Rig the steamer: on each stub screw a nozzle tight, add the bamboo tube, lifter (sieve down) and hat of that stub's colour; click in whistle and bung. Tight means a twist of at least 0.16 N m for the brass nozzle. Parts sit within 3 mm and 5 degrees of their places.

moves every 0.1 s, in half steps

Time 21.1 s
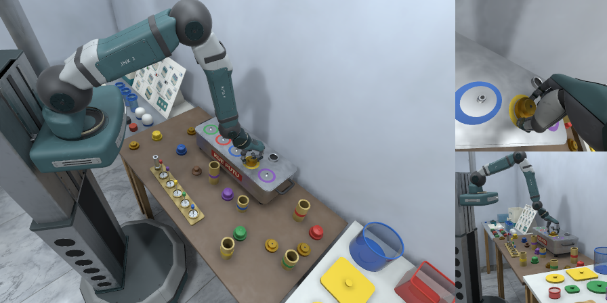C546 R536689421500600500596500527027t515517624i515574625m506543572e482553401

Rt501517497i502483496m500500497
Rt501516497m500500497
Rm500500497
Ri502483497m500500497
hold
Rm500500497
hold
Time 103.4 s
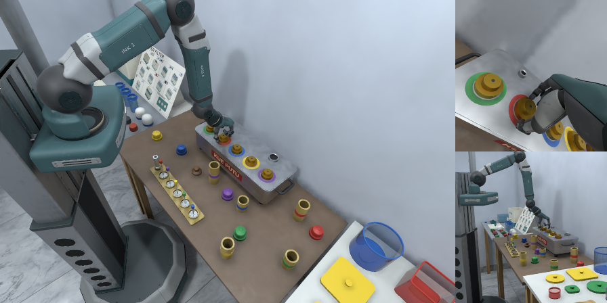C546 R507689453500600500583500556034t515514624i515581626m507544574e471550424

Ri500495500
Rt500503500i500495500
Rt500504500i500494500
Rt500499500i500494500
Rt500503499i500495499
Rt501510499i501490498m500500497
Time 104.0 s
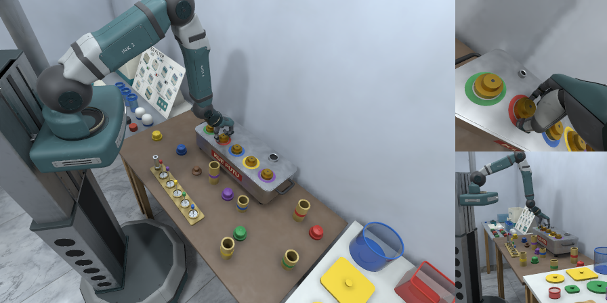C546 R507689453500600500583500556029t515515624i515575626m507544574e471550424

Rt501517498i502485497
Rt501516498i502485497m500500497
Rt501517497i502483496m500500497
Rm500500497
Rm500500497
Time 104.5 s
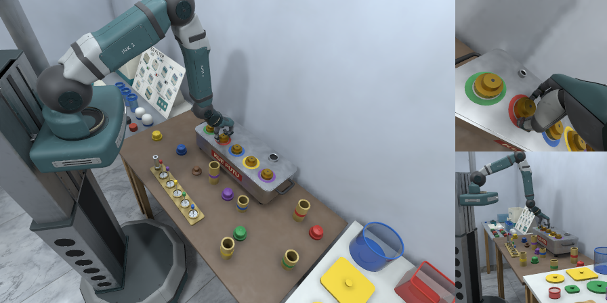C546 R507689453500600500583500556026t515518624i515574625m507544569e471550424

Rm500500497
hold
Rm500500497
hold
Rm500500497
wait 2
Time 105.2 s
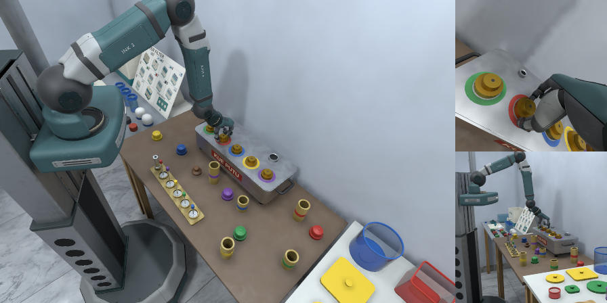C546 R507689453500600500583500556026t515518624i515574625m507544563e471550424

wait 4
Rt501514498i502486498m500500501
Rt500500499i501500500m500500502
Rt499495500i500505500m500500503
Rt494496500i506504500
Rt486500500i513500500m500500502
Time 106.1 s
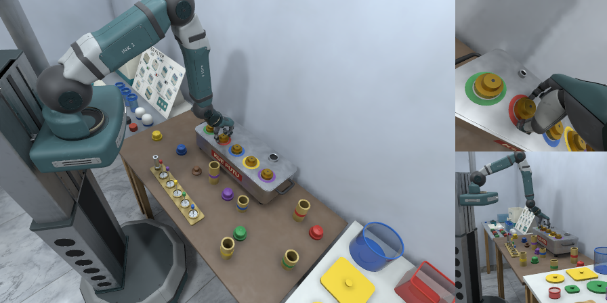C546 R507689453500600500583500556032t513514624i516578625m507544566e471550424

Rt480506500i519494500m500500502
Rt482509500i516491500
Rt492511500i508490499m500500502
Rt504515500i498486498
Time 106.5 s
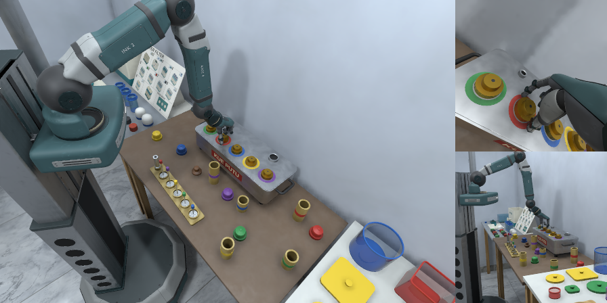C546 R507689453500600500583500556021t492521624i536570625m507544568e471550424

Rt512518500i492483496
Rt515512501i491486497m500500501
Rt514510500
Rt514510500i490487496
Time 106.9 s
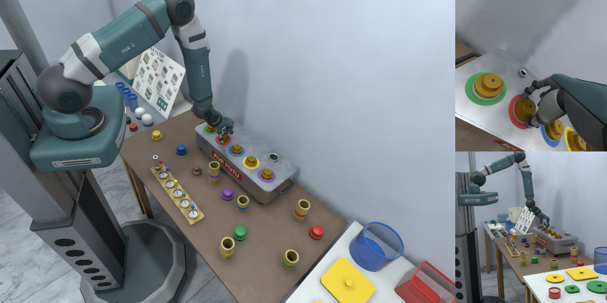C546 R507689453500600500582500557014t496526624i534567625m507544569e471550424

Rt515510499i489487496
Rt517510498i489488495
Rt519511498i489488496m500500501
Rt520513498i490487496
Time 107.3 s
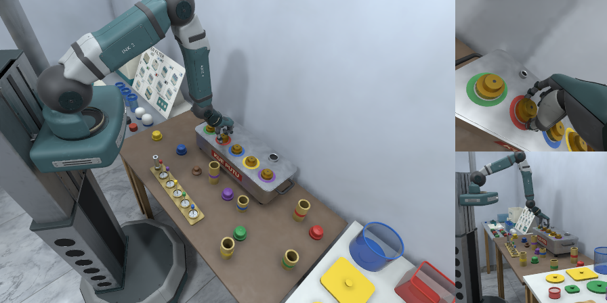C546 R507689454500600500582500557019t498523623i527570625m507544570e470550424

Rt520514498i491486496
Rt520516497i493485496
Rt515515498i495486497
Rt515509500i496492498
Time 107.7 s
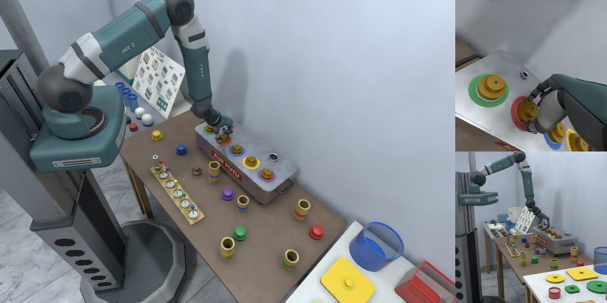C546 R507689455500600500582500558024t500519623i518572626m507544570e470550424

Rt515498501i497503499
Rt515494502i497507500
hold
R506500493500502500500t503497500
